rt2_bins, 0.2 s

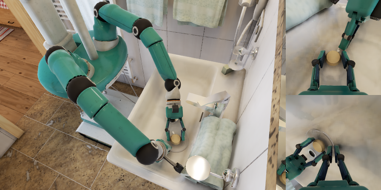R 622 -328 29, 10 46 -88, -27 -84 -46, 6. L 639 -270 36, 33 -80 -50, -93 -37 -2, 48. Camera 736 -598 797, -34 51 -79, 90 41 -12

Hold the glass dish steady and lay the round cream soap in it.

0 128 128 128 128 128 128 255 128 127 124 128 128 128 140
